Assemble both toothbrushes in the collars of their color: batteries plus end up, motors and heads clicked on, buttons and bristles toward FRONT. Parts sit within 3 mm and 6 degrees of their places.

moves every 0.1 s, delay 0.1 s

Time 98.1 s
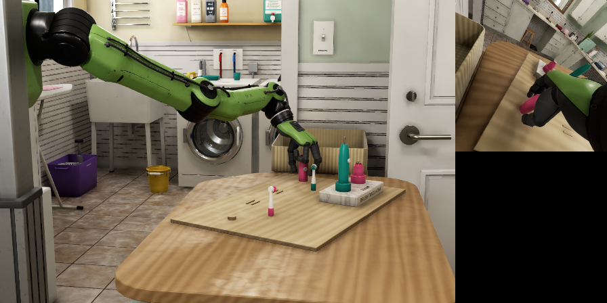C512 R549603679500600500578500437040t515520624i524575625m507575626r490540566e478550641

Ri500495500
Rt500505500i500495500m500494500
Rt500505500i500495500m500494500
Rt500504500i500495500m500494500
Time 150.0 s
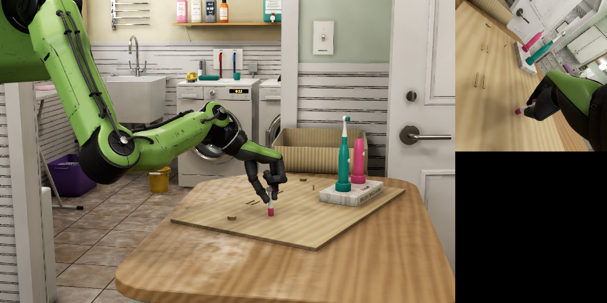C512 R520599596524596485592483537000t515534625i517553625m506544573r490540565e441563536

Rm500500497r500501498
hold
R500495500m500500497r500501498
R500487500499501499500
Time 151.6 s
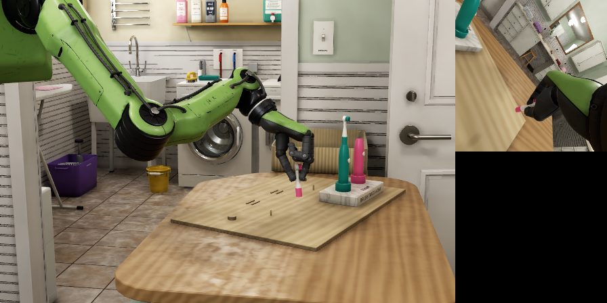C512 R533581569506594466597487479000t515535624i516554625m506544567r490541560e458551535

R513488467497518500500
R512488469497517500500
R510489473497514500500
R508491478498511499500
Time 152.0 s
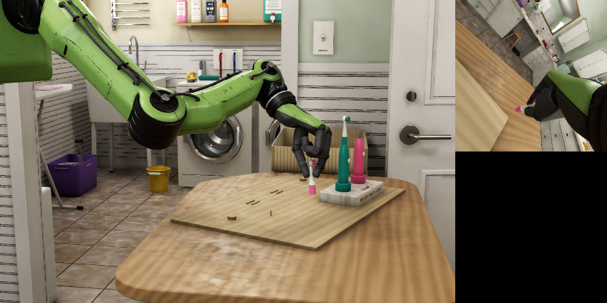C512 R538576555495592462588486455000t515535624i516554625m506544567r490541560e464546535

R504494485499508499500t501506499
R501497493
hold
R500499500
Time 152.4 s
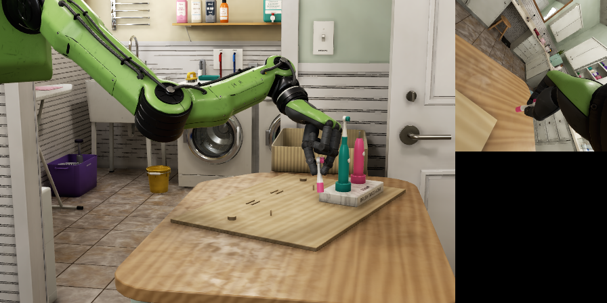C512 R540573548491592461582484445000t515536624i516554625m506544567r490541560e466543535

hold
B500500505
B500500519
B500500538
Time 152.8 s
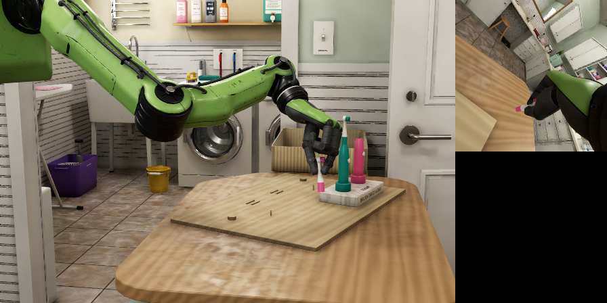C512 R540573549491591461582484445000t515536624i516555625m506544567r490541560e466543535

R500500502 B500500552
R500500503 B500500557
B500500553
B500500540
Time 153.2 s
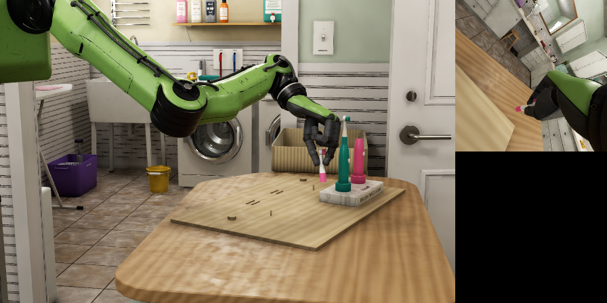C512 R545573573497592460589484457000t515536624i516555625m506544567r490541560e473543549

B500500520
B502500510
R500500498 B507500515
R500500500 B514500531
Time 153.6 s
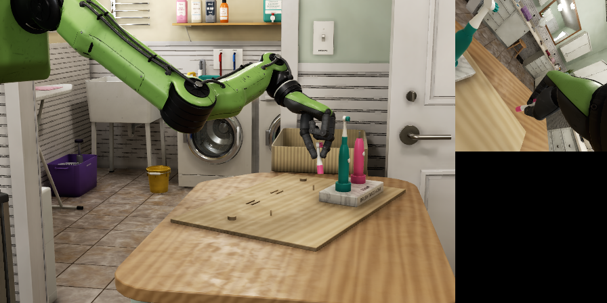C512 R546573588500592460592484464000t515536624i516555625m506544567r490541560e476543558

B520501547
R500500505 B525501559
R500500504 B528502567
B530502571
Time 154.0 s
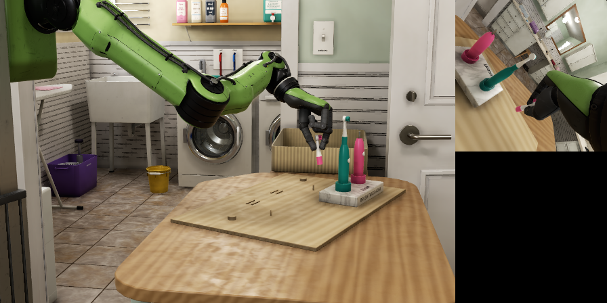C512 R549573617505592460596484476000t515536624i516555625m506544567r490541560e484543579

B531502573
B530502570
B528502566
B524501556
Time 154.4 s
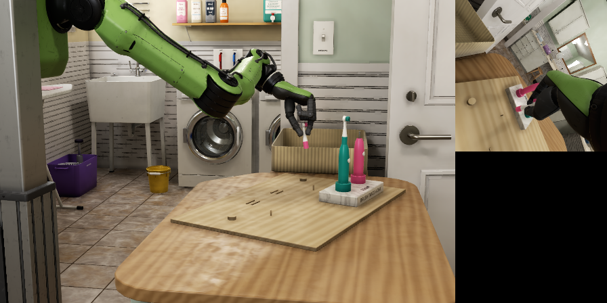C512 R546573667513592462599484497000t515536624i516555625m506544567r490541560e491543616

B520501544
B514501531
R500499498 B507500517
R501500497
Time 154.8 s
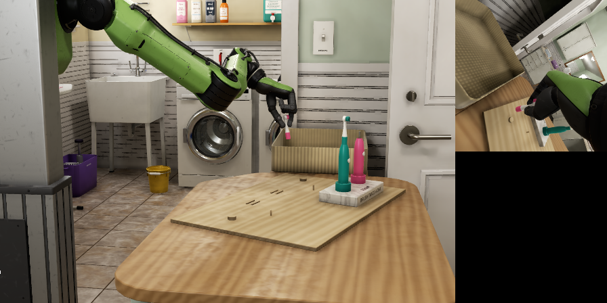C512 R538573699519591464598484511000t515536624i516555625m506544567r490541560e491543641

hold
hold
R499500501
hold
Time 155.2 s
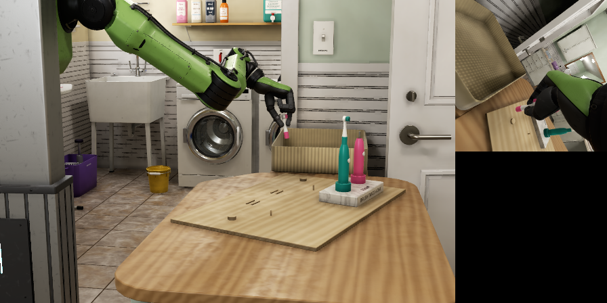C512 R538573699519591464598484512000t515536624i516555625m506544567r490541560e491543641

hold
hold
R501499499500501500500
R507497496499504500500
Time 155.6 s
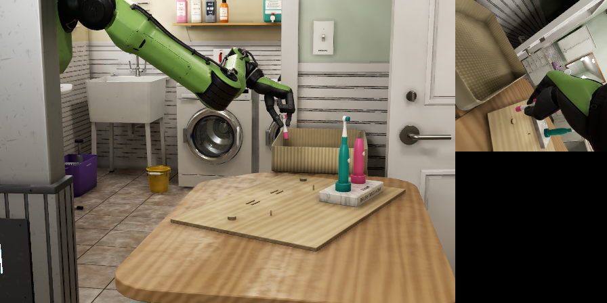C512 R538573700519591464598484512000t515536624i516555625m506544567r490541560e491543641

R513495492499507500500
R520493488498511500500
R525492483498514500500
R529490479498516500500
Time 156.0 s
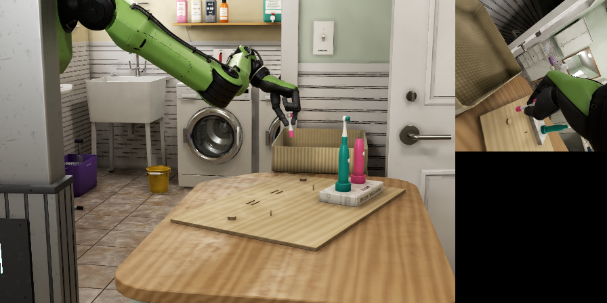C512 R543571697515591461599484502000t515536624i516555625m506544567r490541560e492541643

R530489477498516500500
R530488475499517500500
R530487473499517501500
R530487470500517501500
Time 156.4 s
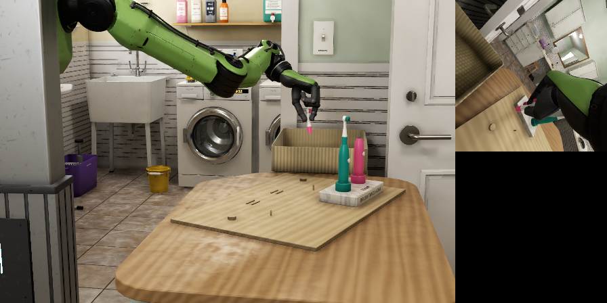C512 R555567687504590457597485479000t515536624i516555625m506544567r490541560e495535647

R530487468501517501500
R529486466502517500500
R528486464503517500500
R526487463504516500500
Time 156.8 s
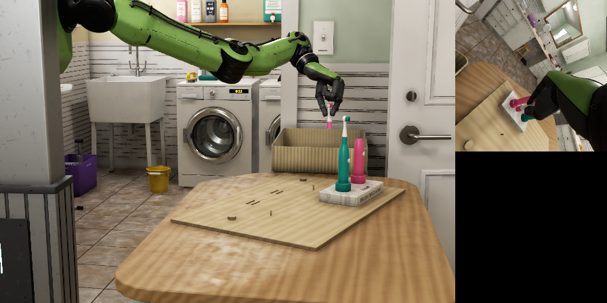C512 R567562673491591458588487454000t515536624i516555625m506544567r490541560e499526649

R524488463505515500500
R519490467505512500500
R515492471505510499500
R511495478504508499500
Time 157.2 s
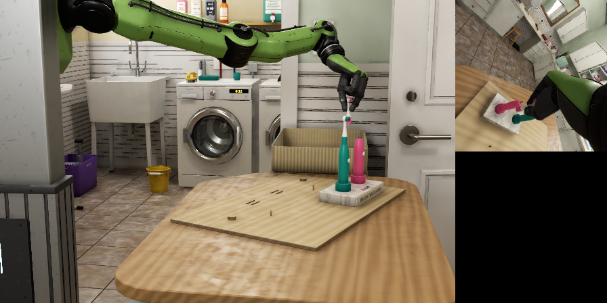C512 R576557658482593468576492435000t515536624i516555625m506544567r490541560e502516650

R507498485504506499500
R503499492
hold
hold
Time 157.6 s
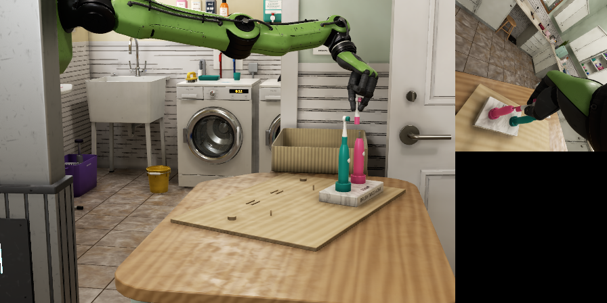C512 R579556650481595475569495428000t515536624i516555625m506544567r490541560e504512649

hold
R499500501500500500500
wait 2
R500500500
R500500499
R501499495502503500500
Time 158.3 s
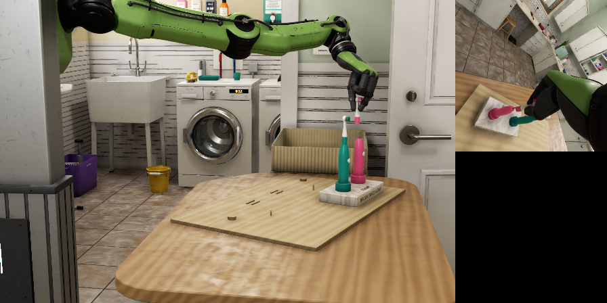C512 R579556651481595475570495428000t515536624i516555625m506544567r490541560e503512649

R503499491504506499500
R503503491504505499500
R502508493503503500500
R500506496501502500500
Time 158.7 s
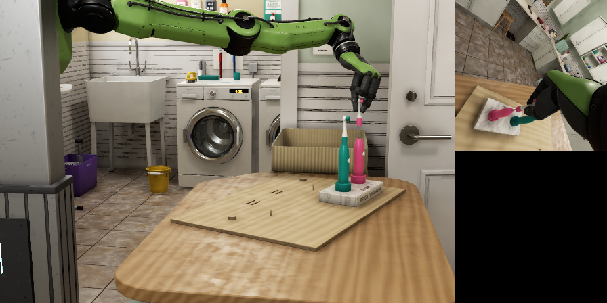C512 R580557648480596480565498424000t515536624i516555625m506544567r490541560e504510649

hold
R500500500
hold
hold
R500502500501500500500
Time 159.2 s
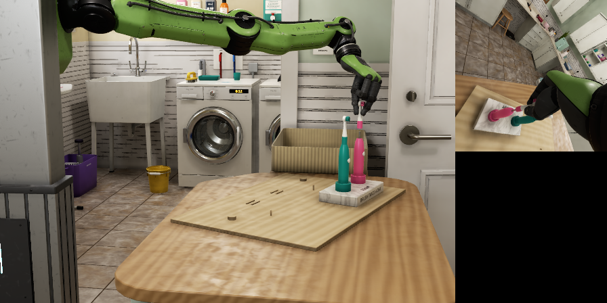C512 R580558647480596481564498423000t515536624i516555625m506544567r490541560e504509649

R500504499502500501500
R500504499
R500502500
R500502500
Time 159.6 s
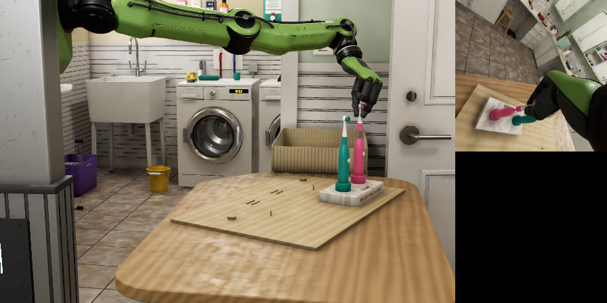C512 R581559647479596483564500423000t515536624i516555625m506544567r490541560e504509649

R500503500
R500503500
R500503500
hold
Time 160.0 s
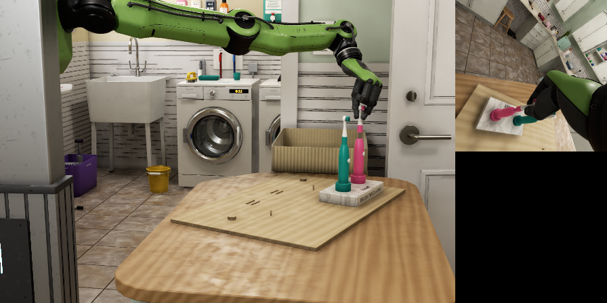C512 R581561647479596483564500423000t515536624i516555625m506544567r490541560e504509650

R499501500
hold
hold
hold
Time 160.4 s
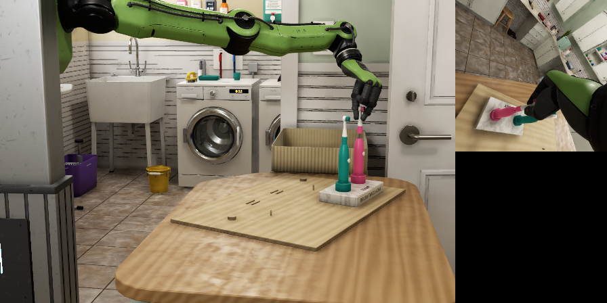C512 R581561647479596483564500423000t515536624i516555625m506544568r490541560e504509650

Rm499500502
hold
hold
Rm500500502
hold
hold
Rm500500502
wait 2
R500502500
R500504500499499499500
R500505500
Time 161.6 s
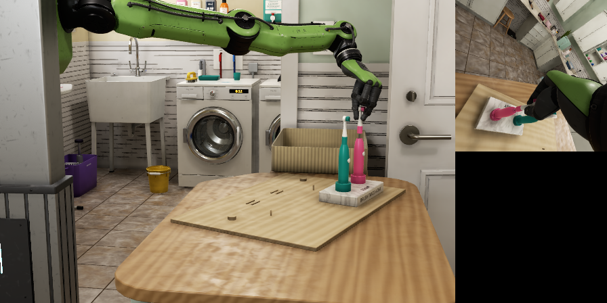C512 R581561647479596483564500423000t515536624i516555625m506544572r490541560e504509650

R500506500
R500508500500500500500
R500509500
R500510501499500500500m500500502
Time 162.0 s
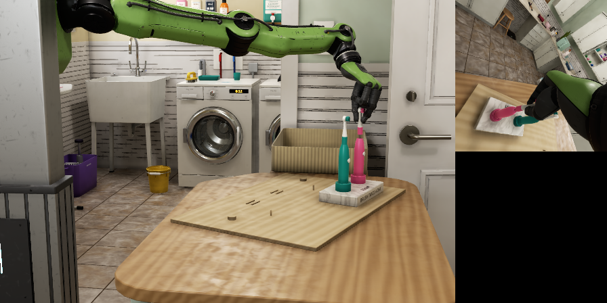C512 R581563646480596482564499423000t515536624i516555626m506544572r490541560e504510650

R499509500
R499511500499500500500t501504499
R500514500498500500500
R500517501
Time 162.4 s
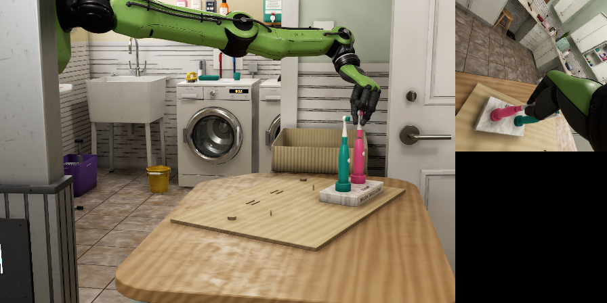C512 R580564646481596481564498423000t515536624i516555626m506544571r490541560e503511650

R500518501498500500500m500501502
R501518501
R501515501m500501502
R501515501t501503499
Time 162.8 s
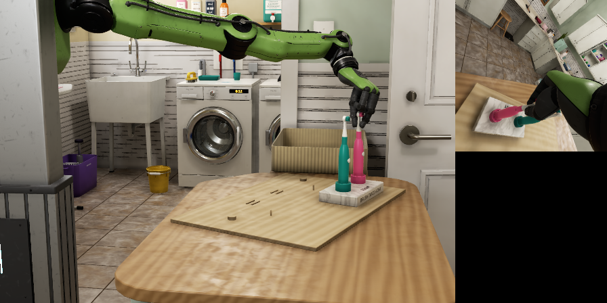C512 R580566646483596479564495423000t514536624i516555625m506545569r490541560e503513650

hold
R502512502500499502500m500501502
R502508502501500502500
R502504502501500502500
R502501501501500502500
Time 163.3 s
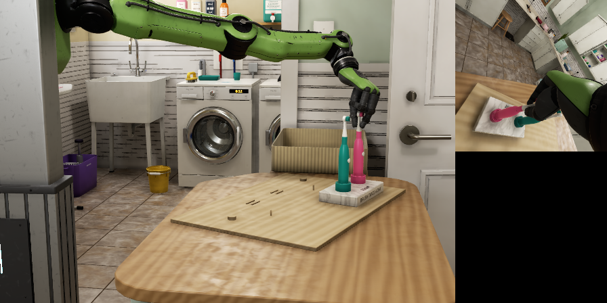C512 R580566646482596480564496424001t514535624i516555625m506547568r490541560e503512650

R501501501
R500500500
hold
R500501500501500500500
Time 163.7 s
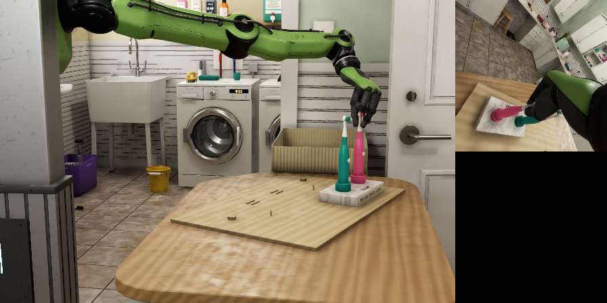C512 R580565646481596480564497424001t515535624i516555626m506547569r490541560e503512650

Rm500500502
hold
Rt500502499i500497499m500500501
R500499501t500501500i500499500
R501498502501500500500t500499500i500501500m500501500
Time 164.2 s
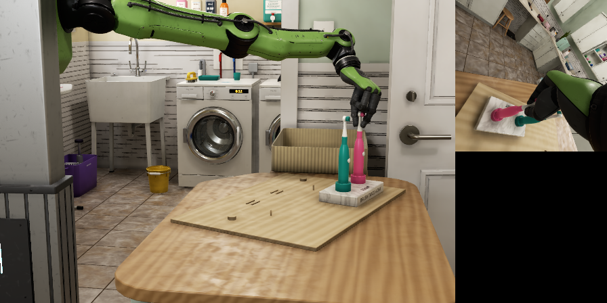C512 R580565646480596481564498423001t515535624i516555626m506547569r490541560e503511651

R501497501t500498500i500502500
R500496500t500496500i500503500m500500499
R499495500t500495500i499505500
R499495500501500501500t500492500i499510500m500498502r500499503
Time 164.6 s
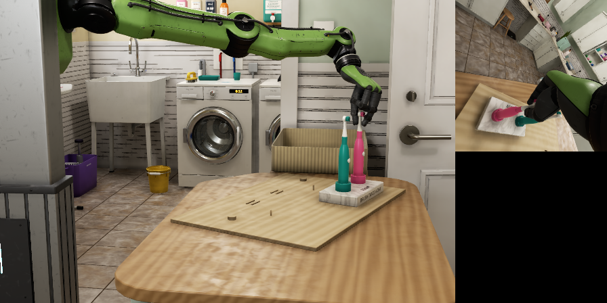C512 R581564647480596482564499423005t514532624i516558626m506547569r490541560e503511650

R500493499t501495500m500498503r500499504
R500491499m500499502r500499505
R500488500m500499501
R499485501499500500500m500499501r500500502
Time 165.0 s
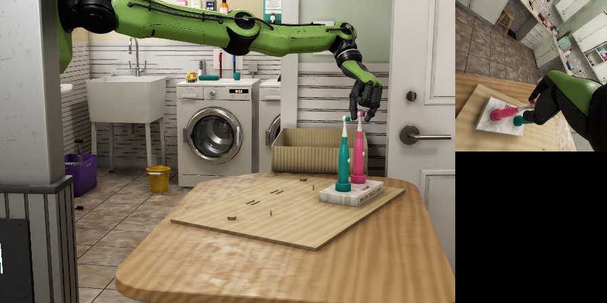C512 R581561647479596483564500423014t515527624i515566626m506545572r490540564e504510650

R499484500
R499484500m500499501
R500487500m500499501
R499491500
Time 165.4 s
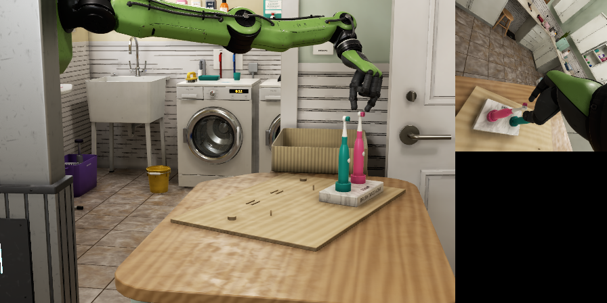C512 R581554647479596482564499423014t515526624i515567626m506544573r490540566e504508648

R499495500
hold
hold
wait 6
R499493502500501499500
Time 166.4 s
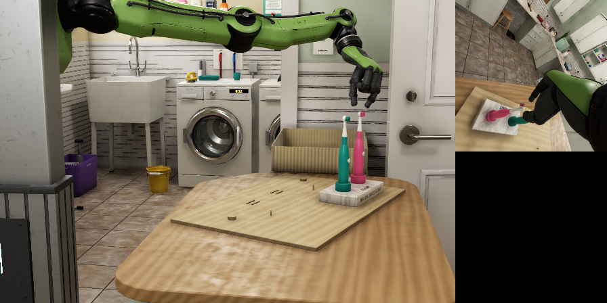C512 R581553647479596482564499423014t515526624i515567626m506544574r490540566e505508648

R499487506501501498500
R497486515502502496500
R494489526503504493500
R491493537504504491500
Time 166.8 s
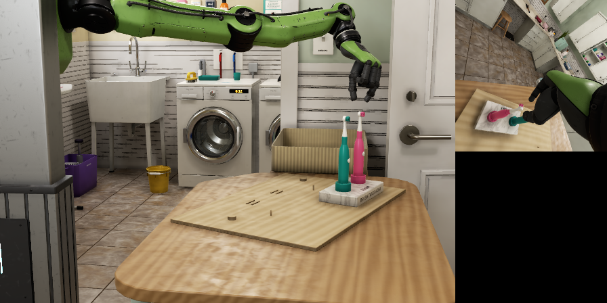C512 R580549650482597484563498422014t515526624i515567626m506544574r490540566e505507648

R488497543505503491500
R487499542505503491500
R487500537505502492500
R489500530505501494500
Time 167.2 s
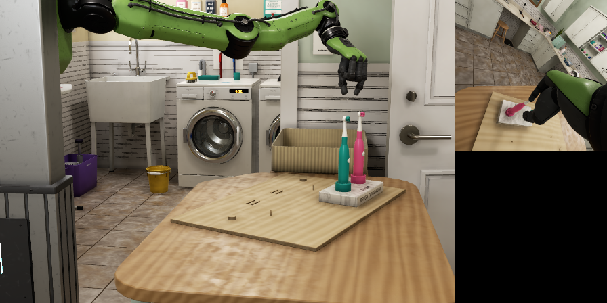C512 R577547667495599490558495419014t515526624i515567626m506544574r490540566e503512652

R492500523504501495500
R495500513503501497500
hold
hold
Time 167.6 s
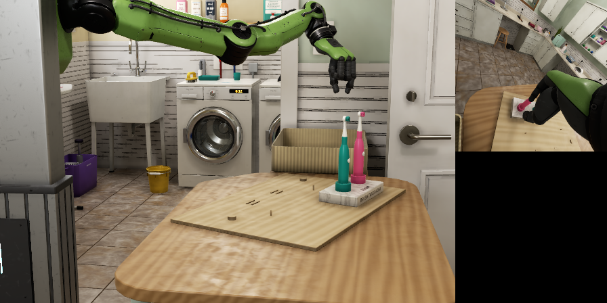C512 R574547677503600496556495418014t515526624i515567626m506544574r490540566e501516654

R500500500
B500500499
B500500490
B500500474
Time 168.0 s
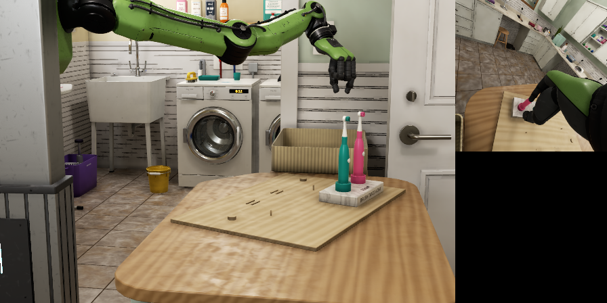C512 R574547677503600496556495417014t515526624i515567626m506544574r490540566e501516654

R501500498 B500500456
R502500496 B500500442
R501499496500500500500 B500500435
B500500435
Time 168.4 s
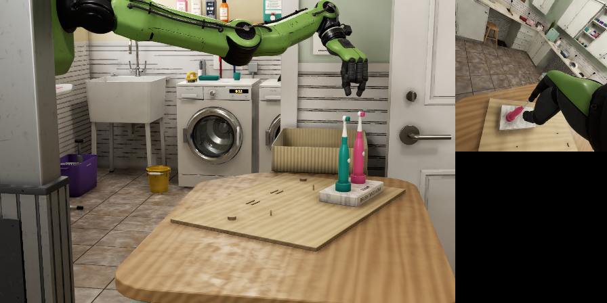C512 R579547655502600496546495412014t515526624i515567626m506544574r490540566e504516640

B500500442
B500500453
R499500502 B500500469
B500500487
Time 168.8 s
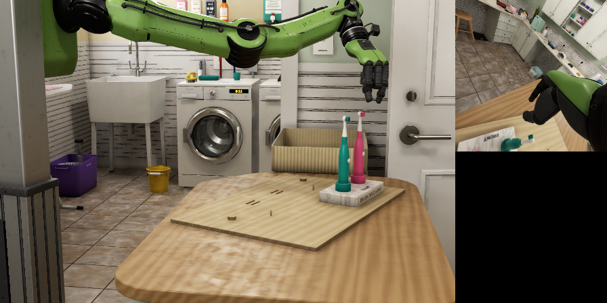C512 R582547618501600495530495405014t515526624i515567626m506544574r490540566e506515618

R499500504
hold
hold
hold
